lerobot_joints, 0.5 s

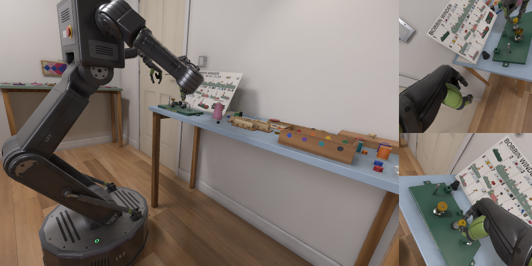R joints 46 36 -54 112 40 -75 30, 484 -94 883, 0 -1 -100, 87 49 0, 6, tips 15 32 124, 16 62 125, 6 45 62, -10 43 56, -22 42 51. L joints 55 57 -47 99 78 -67 -8, 524 262 955, 1 0 -100, -77 64 0, 13, tips 15 -27 124, 15 -67 125, 6 -44 74, -10 -41 66, -21 -40 60. Torso joints 422. Base. Camera -280 -934 1005, 72 64 -28, 68 -72 9
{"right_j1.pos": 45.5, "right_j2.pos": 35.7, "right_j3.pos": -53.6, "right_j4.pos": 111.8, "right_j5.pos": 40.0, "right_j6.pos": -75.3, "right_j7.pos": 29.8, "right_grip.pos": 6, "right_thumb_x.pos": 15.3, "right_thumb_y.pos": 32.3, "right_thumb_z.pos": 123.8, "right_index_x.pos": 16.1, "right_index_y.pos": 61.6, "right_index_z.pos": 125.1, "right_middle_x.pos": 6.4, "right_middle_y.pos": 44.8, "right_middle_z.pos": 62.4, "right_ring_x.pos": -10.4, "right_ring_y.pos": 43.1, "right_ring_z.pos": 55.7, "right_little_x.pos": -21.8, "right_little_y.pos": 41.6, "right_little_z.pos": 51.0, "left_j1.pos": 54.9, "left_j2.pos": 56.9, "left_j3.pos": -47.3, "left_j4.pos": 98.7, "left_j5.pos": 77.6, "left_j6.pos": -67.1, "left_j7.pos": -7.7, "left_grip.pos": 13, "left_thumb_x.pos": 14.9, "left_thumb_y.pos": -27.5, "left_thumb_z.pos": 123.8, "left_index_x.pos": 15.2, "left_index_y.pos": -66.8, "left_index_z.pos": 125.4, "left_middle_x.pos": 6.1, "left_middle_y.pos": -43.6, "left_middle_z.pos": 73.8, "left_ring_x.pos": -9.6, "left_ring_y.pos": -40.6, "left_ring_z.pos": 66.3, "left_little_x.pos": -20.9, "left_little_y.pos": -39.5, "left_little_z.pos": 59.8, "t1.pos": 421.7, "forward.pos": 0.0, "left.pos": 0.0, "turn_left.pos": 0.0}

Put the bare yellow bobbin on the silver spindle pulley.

{"right_j1.pos": 44.8, "right_j2.pos": 35.7, "right_j3.pos": -53.9, "right_j4.pos": 111.4, "right_j5.pos": 39.3, "right_j6.pos": -74.5, "right_j7.pos": 29.7, "right_grip.pos": 0, "right_thumb_x.pos": 16.0, "right_thumb_y.pos": 41.9, "right_thumb_z.pos": 121.3, "right_index_x.pos": 16.5, "right_index_y.pos": 52.4, "right_index_z.pos": 122.4, "right_middle_x.pos": 6.4, "right_middle_y.pos": 44.8, "right_middle_z.pos": 62.3, "right_ring_x.pos": -10.7, "right_ring_y.pos": 43.5, "right_ring_z.pos": 55.5, "right_little_x.pos": -21.3, "right_little_y.pos": 41.5, "right_little_z.pos": 51.0, "left_j1.pos": 54.9, "left_j2.pos": 56.9, "left_j3.pos": -47.3, "left_j4.pos": 98.7, "left_j5.pos": 77.6, "left_j6.pos": -67.1, "left_j7.pos": -7.7, "left_grip.pos": 13, "left_thumb_x.pos": 14.9, "left_thumb_y.pos": -27.5, "left_thumb_z.pos": 123.8, "left_index_x.pos": 15.3, "left_index_y.pos": -66.7, "left_index_z.pos": 125.4, "left_middle_x.pos": 6.0, "left_middle_y.pos": -43.9, "left_middle_z.pos": 73.9, "left_ring_x.pos": -9.6, "left_ring_y.pos": -40.7, "left_ring_z.pos": 65.9, "left_little_x.pos": -21.3, "left_little_y.pos": -39.3, "left_little_z.pos": 59.2, "t1.pos": 421.8, "forward.pos": 0.0, "left.pos": 0.0, "turn_left.pos": 0.0}
